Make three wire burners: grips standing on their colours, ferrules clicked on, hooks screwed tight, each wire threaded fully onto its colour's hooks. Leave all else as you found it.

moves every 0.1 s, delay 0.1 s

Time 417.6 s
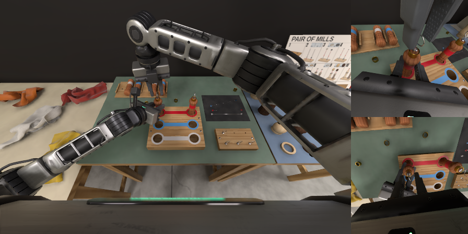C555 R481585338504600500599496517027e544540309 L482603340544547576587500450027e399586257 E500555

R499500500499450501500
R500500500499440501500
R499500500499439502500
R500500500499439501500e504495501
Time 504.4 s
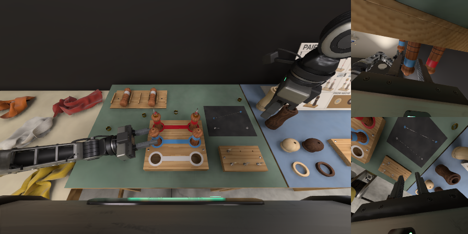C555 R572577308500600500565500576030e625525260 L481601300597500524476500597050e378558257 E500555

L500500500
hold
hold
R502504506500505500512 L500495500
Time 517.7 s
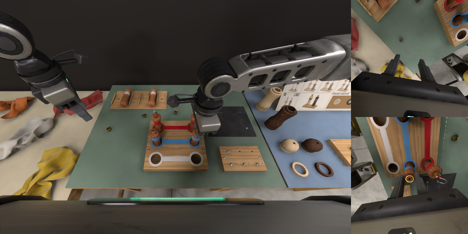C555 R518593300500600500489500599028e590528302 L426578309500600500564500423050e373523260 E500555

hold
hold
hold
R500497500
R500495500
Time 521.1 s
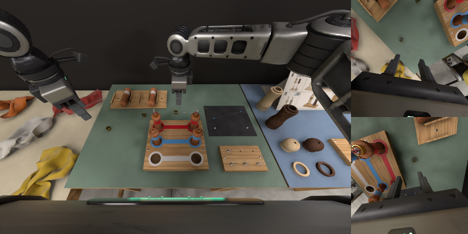C555 R501597340500600499504501600042e565531310 L426577309500600500564500423050e373523260 E500555

R495542513e487521500
R497533507
R499522503
R500511501
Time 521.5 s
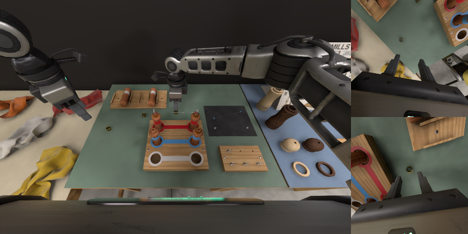C555 R500610344500600500505500600042e561537310 L426577309500600500564500423050e373523260 E500555

hold
R500500500
hold
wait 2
R500508500
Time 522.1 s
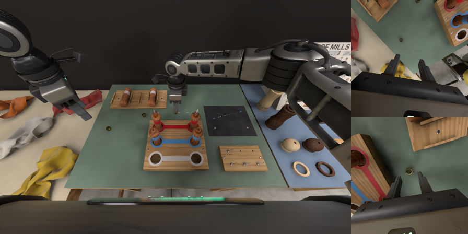C555 R500612344500600500505500600042e561539310 L426577309500600500564500423050e373523260 E500555

R499516499500501501500
R499522499
R499523499
R500519499
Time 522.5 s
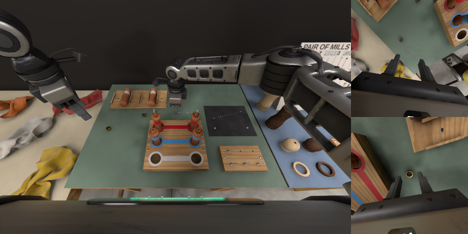C555 R499619344499600500506500600042e559544309 L426577309500600500564500423050e373523260 E500555

R500512500
hold
R500502500
R500500500
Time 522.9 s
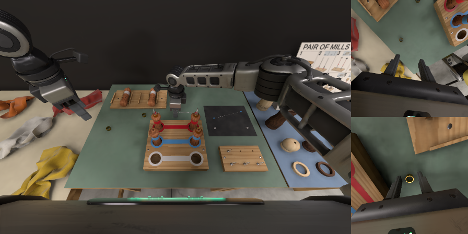C555 R499623343500600500506500600042e559545309 L426577309500600500564500423050e373523260 E500555

R500500500500500500460
R500500500500500500460
R500500500500500500460
R500500500500500500481
hold
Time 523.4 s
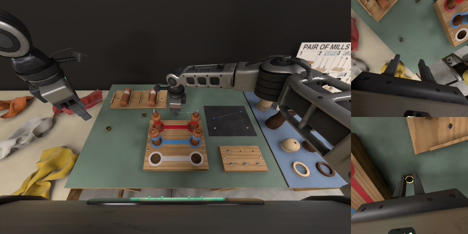C555 R499623343500600500506500600019e559546309 L426577309500600500564500423050e373523260 E500555

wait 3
R500495499
R499488499499499500500
R498477496499498500500
R496469492500497499500e504479503
R494461487500495499500
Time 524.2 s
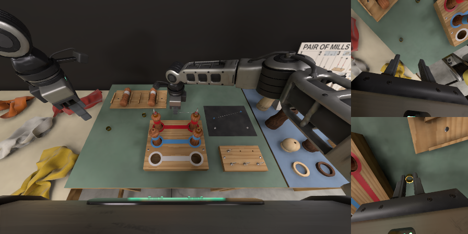C555 R499616342500600500504500600019e560540309 L426577309500600500564500423050e373523260 E500555

R492457482499494500500
R491456479499493500500
R490456478500493500500
R490456477500492500500e500473500
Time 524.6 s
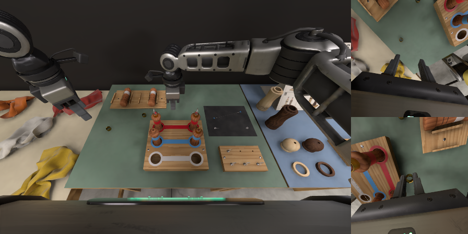C555 R495598334500600500495500600019e562531310 L426577309500600500564500423050e373523260 E500555

R489457475499492500500
R487463472499491500500
R485471468500489500500
R483483462500487500500
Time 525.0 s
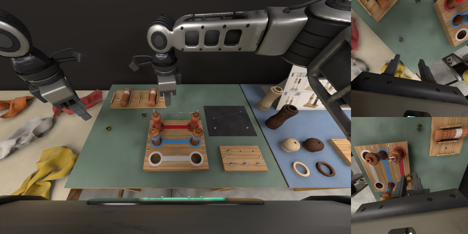C555 R491582325500600500484500599019e561523310 L426577309500600500564500423050e373523260 E500555

R482495459500486500500
R482505460499487500500
R484512464499488500500
R488513473500491500500e484502500
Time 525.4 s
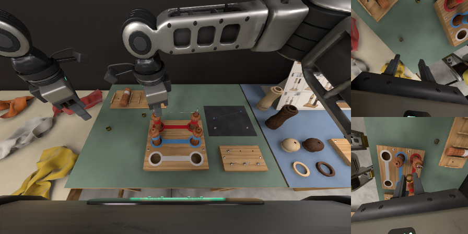C555 R483580306500600500463500593019e554522310 L426577309500600500564500423050e373523260 E500555

R492510482500494500500e490501500
hold
R499502498
hold
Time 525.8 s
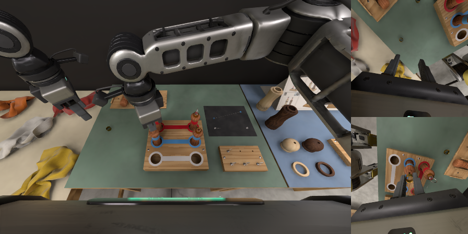C555 R480583300500600500456500590019e551522310 L426577309500600500564500423050e373523260 E500555

R500500500
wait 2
R500504500
R501509501
R501514501
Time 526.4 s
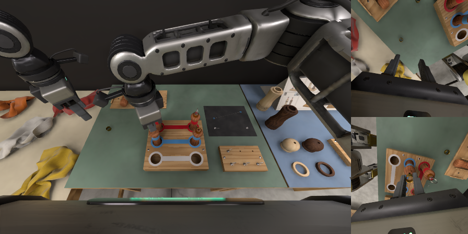C555 R480585300500600500456500590019e551523310 L426577309500600500564500423050e373523260 E500555

R501515501
R500514500
R500512500
R500508500
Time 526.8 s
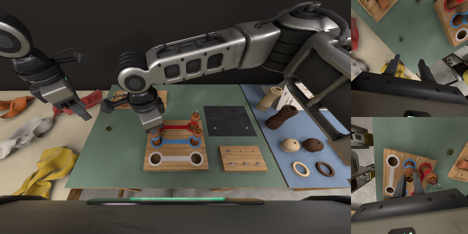C555 R480591300500600500456500590019e551527310 L426577309500600500564500423050e373523260 E500555

R500505500
R500503500
hold
hold
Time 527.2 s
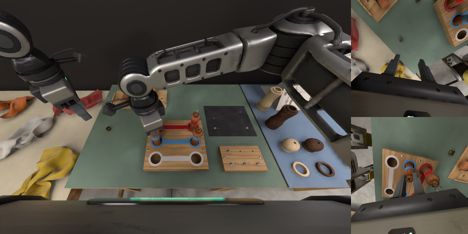C555 R480593300500600500456500590019e551527310 L426577309500600500564500423050e373523260 E500555

R500500500500500500510
R500500500500500500508
hold
hold
R500499500
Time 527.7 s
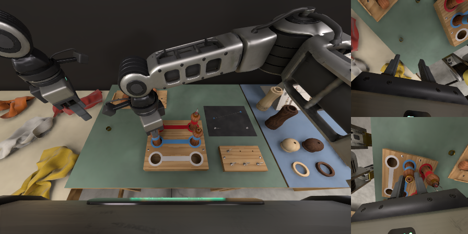C555 R480593300500600500456500590027e551527310 L426577309500600500564500423050e373523260 E500555

R500491500
R500484500
R501488500
R500497500500500500485
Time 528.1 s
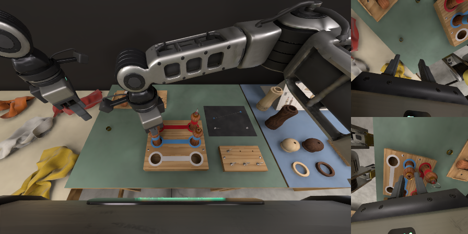C555 R480588300500600500456500590027e551525310 L426577309500600500564500423050e373523260 E500555

hold
R500503500
R500507500
R500510500
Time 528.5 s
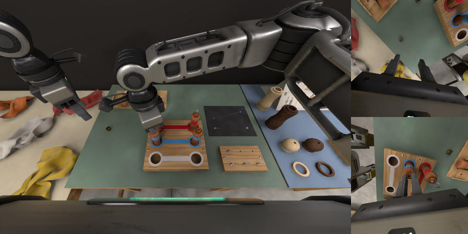C555 R480590300500600500456500590012e551526310 L426577309500600500564500423050e373523260 E500555

R500510500
R500514500
R500517500
R500519500
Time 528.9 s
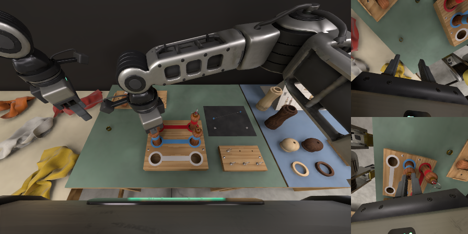C555 R480590300500600500456499590012e551527311 L426578309500600500564500423050e373523261 E500555

hold
hold
R500508500
R500499500499500500516
R500497500
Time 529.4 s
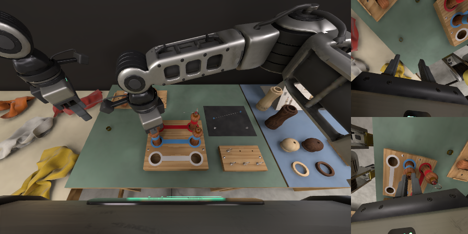C555 R480590300500600500456500590026e551526310 L426578309500600500564500423050e373523260 E500555

hold
R501498500
R500500500
R500504500e500498500
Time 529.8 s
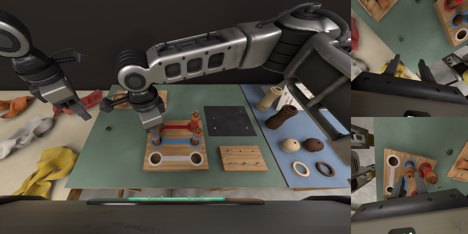C555 R480589300500600500456500590028e551526310 L426577309500600500564500423050e373523260 E500555

R500509500
R500508500
R500505500
hold
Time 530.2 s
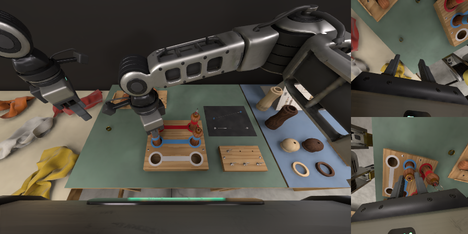C555 R480592300500600500456500590028e551527310 L426578309500600500564500423050e373523260 E500555

R500501500
R500501500500500500472
hold
hold
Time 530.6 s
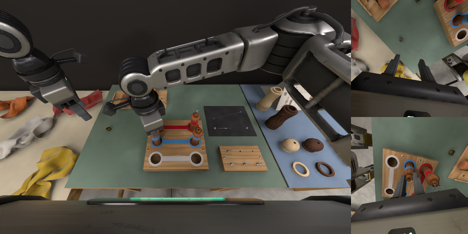C555 R480592300500600500456500590019e551527310 L426578309500600500564500423050e373523260 E500555

hold
R500500500
R500497500
R500495500
R500496500
hold
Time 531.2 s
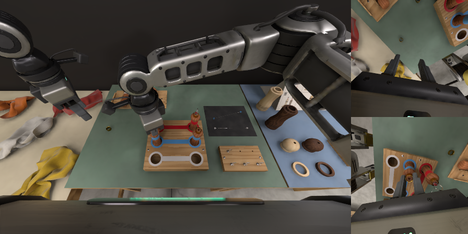C555 R480591300500600500456500590019e551527310 L426578309500600500564500423050e373523260 E500555

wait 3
R499502501501501500500
R499504501
R500504500
R500502500500500500510
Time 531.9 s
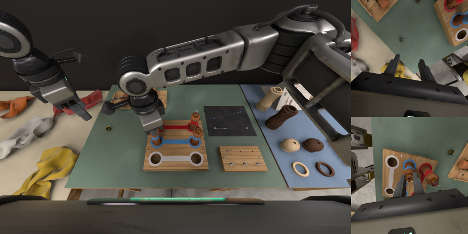C555 R480592300500600500457500590019e551527310 L426578309500600500564500423050e373523260 E500555

hold
hold
hold
hold
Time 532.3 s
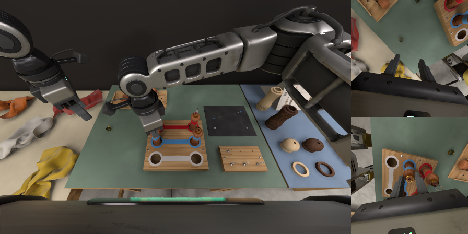C555 R480592300500600500457500590029e551527310 L426578309500600500564500423050e373523260 E500555

hold
hold
hold
R500496500
R500491500
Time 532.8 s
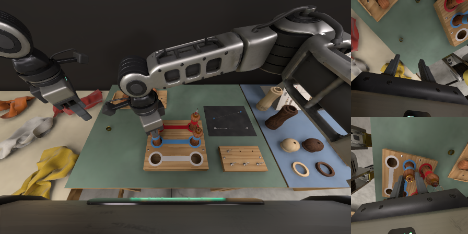C555 R480592300500600500457500590029e551527310 L426578309500600500564500423050e373523260 E500555

R501485500500499500500
R501481500
R500482499
R500487499
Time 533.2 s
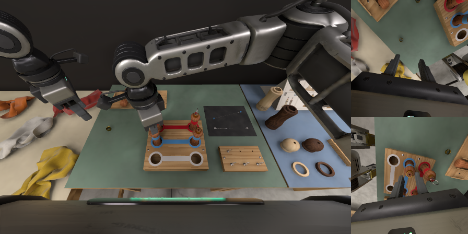C555 R480585300500600500456500590029e551524310 L426578309500600500564500423050e373523260 E500555

R500493500
hold
hold
hold
B495500500
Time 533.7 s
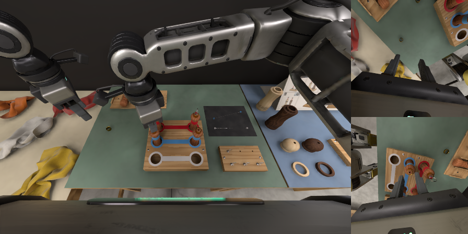C555 R480583300500600500456500590029e551523310 L426578309500600500564500423050e373523260 E500555

B483500500
B468500500
B455500499
B450500499
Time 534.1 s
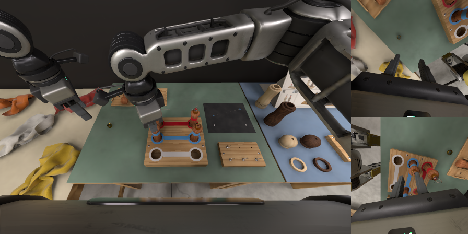C555 R480583300500600500456500590029e551523307 L426578309500600500564500423050e373523257 E500555

B454500500
B466500500
B482500500
hold
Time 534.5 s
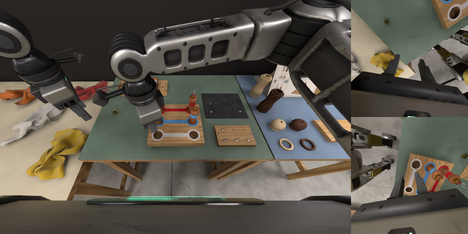C555 R480583300500600501456499590029e551523310 L426577309500600501564500423050e373523261 E500555

hold
R500500501
hold
hold
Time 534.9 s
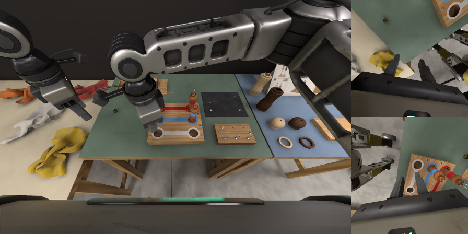C555 R480583300500600500456500590029e551523310 L426578309500600500564500423050e373523260 E500555

hold
R507502502500501500495 L508501501
R517505504500502500500 L518502502501500499500
R531509508499504500500 L533504503502500498500
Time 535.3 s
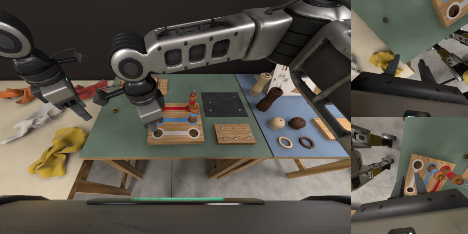C555 R482583300500600500457500590024e555523310 L429578309500600500564500423050e374523263 E500555

R541512511499505500500 L544506505503500497500
R548514512499506500500 L552506506504499495500
R550515512499507500500 L555506507506499493500e520496534
R551516512499507499500 L556506507509499491500e521496531
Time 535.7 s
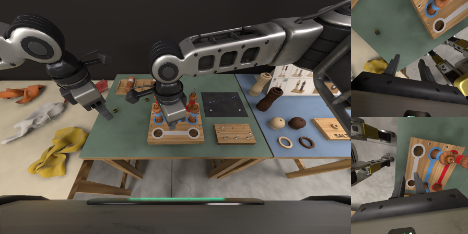C555 R500589305500600499464501593024e575527307 L448580311506600506565501424050e382521277 E500555

R551515513499507499500 L557506508511499488500e522501528
R551515513499506499500 L558506509512499486500e521505526
R552515513500506499500 L558505510514499484500e519508523
R552515513500507499500e541502474 L557506510517498482500
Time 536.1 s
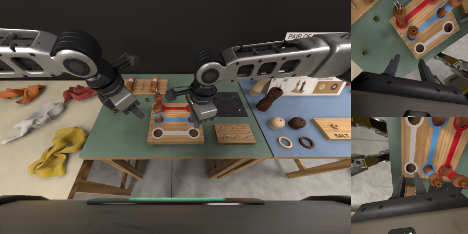C555 R519594309500600498473502596024e590529301 L469583314520596519566501425050e389521287 E500555

R551515513499507500500e537502473 L556509509518498480500
R548514513499506500500 L554514509519498479500
R544514511499506499500 L551520509519498479500
R534510509500505499500 L547522508519498479500
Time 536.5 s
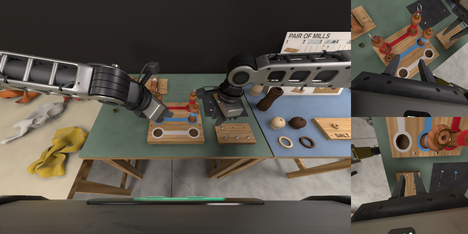C555 R543601315500600497483503599024e609530287 L496587318546576545569501427050e401537297 E500555

R523507506500503499500 L540522507518498480500
R511503503 L530518505515498484500
L519512504510499489500
L508506503506499495500
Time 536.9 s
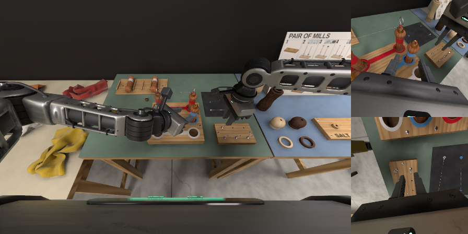C555 R552604318501600496487504599024e612531284 L512596321561551561571499429050e408559295 E500555

hold
hold
hold
hold
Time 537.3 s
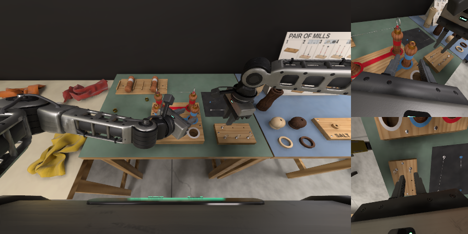C555 R552603318501600496487504599024e611531284 L513597321562547563571500430050e408560294 E500555

hold
R500500501 L500500501
hold
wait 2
R499507500 L502502502
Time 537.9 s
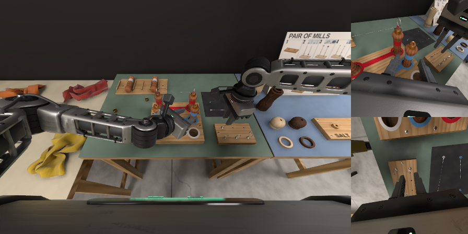C555 R552603318501600496487504599024e611531284 L513597321562547563571500430050e408560294 E500555

R499514500 L504504504
R499519500500500501500 L508506508
R500520500 L511508511500501500500
R500516500 L513509512e512500505
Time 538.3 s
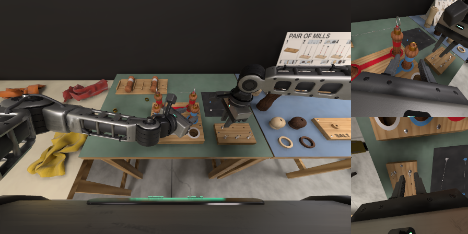C555 R551611318500600496487504599024e611534285 L516599325562547563571500429050e411562295 E500555

R500511500 L512509511e512500505
L509507509
L506506506499500500500
hold
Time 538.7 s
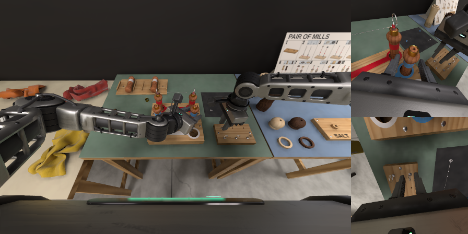C555 R551614318500600496487504599024e610536285 L520603329563547562570500429050e415563297 E500555

hold
hold
R500500500500500500476
hold
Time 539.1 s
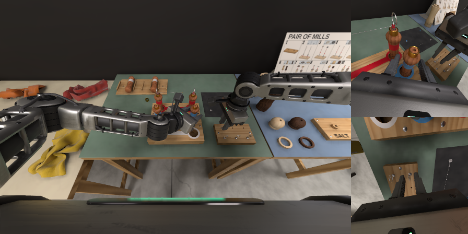C555 R551614318500600496487504599006e610536285 L521603329563547562570500429050e415563297 E500555

hold
hold
hold
hold
R500497500 L500500500500500500460
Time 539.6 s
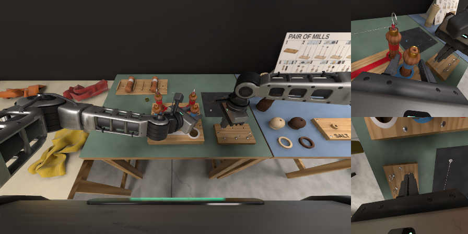C555 R551614318500600496487504599002e610536285 L521603329563547562570500429050e415563297 E500555

R500493500 L500500500500500500460
R500485501500499499500 L501500500501500500462
R498478501500496499500
R492472502500489500500
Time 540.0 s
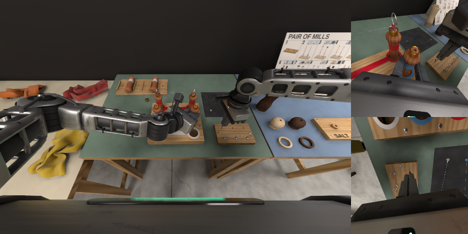C555 R551608318501600496484504599002e610533285 L521603329563547562570500429027e416563297 E500555

R486469504500480500500
R478469506499469500500e485483516 Le499500500
R472470508499460500500 L500500500500500499500
R469471509500456500500
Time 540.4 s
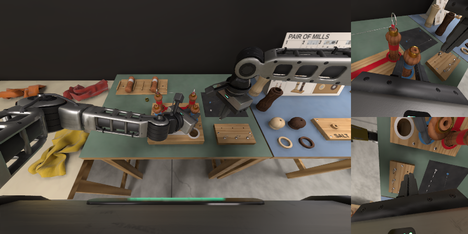C555 R544596320502600496452504588002e607529288 L521603329563547562570501429027e416563297 E500555

R468471508500455500500
R468472508500454500500
R468474509500455500500e473486517
R469481508500457501500e473489515
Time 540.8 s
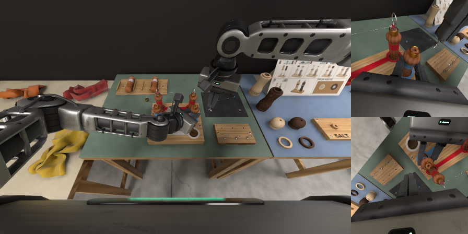C555 R530584324504600498408504538002e597524297 L521603329563547562570500429027e415563297 E500555

R472487507500460501500e477494512
R479494506500469500500e482498509
R486499504500480500500
R494501502500490500500
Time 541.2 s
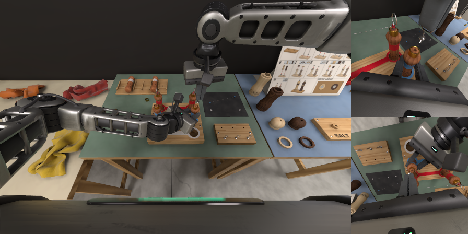C555 R519579326504600500401504485002e585520303 L521603329563546562570500429027e415563297 E500555

hold
hold
R500500500
hold
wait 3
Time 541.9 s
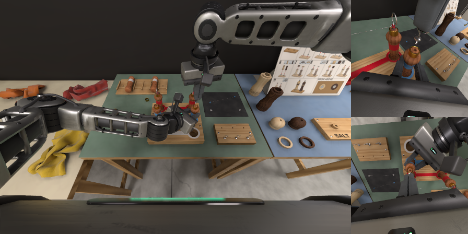C555 R519579327504600500402504482002e585520303 L521603329563547562570500429027e415563297 E500555

L502500500
hold
hold
R501503500
R501506500
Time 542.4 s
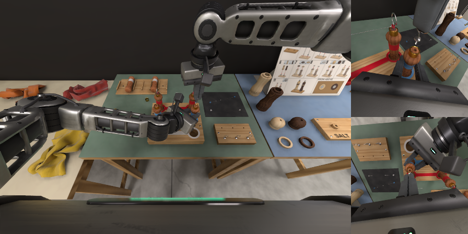C555 R519580327504600500402504482002e585520303 L521603329562547563571500429027e416563297 E500555

R501508500500500501500
R501509500
R501509500
R500508500
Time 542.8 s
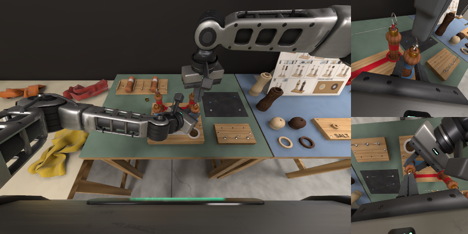C555 R519583327503600500402503482002e585522303 L521603329562547563571500429027e416563297 E500555

R500507500
R500505500
L502500499500500500500
R500504501
hold
